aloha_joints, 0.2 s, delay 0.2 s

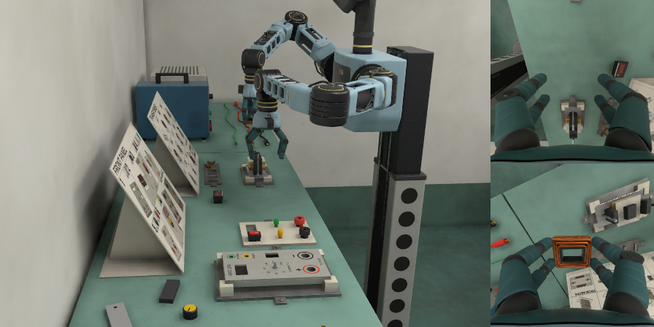R joints -33 125 34 129 110 -69 -16, 376 -232 177, 1 1 -100, 33 94 1, 53, tips 19 -34 130, 19 35 131, -19 35 131, -19 -34 131. L joints 89 51 -86 125 -89 92 72, 377 146 159, 0 0 -100, 100 -3 0, 72, tips 19 44 131, 19 -44 131, -19 -44 131, -19 44 131. Torso joints 731. Base. Camera 608 1683 635, -10 -94 -31, -99 10 1
[1.547, 0.891, -1.507, 2.189, -1.561, 1.612, 1.265, 0.64, 0.019, 0.044, 0.131, 0.019, -0.044, 0.131, -0.019, -0.044, 0.131, -0.019, 0.044, 0.131, -0.584, 2.179, 0.592, 2.246, 1.922, -1.197, -0.280, 0.47, 0.019, -0.034, 0.130, 0.019, 0.035, 0.131, -0.019, 0.035, 0.131, -0.019, -0.034, 0.131, 0.731, 0.000, 0.000, 0.000]

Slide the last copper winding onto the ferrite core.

[1.544, 0.757, -1.507, 2.140, -1.568, 1.612, 1.349, 0.65, 0.019, 0.044, 0.131, 0.019, -0.044, 0.131, -0.019, -0.045, 0.131, -0.019, 0.045, 0.131, -0.582, 2.177, 0.593, 2.246, 1.922, -1.197, -0.281, 0.34, 0.019, -0.023, 0.128, 0.019, 0.015, 0.127, -0.019, 0.015, 0.127, -0.019, -0.016, 0.127, 0.731, 0.000, 0.030, 0.000]
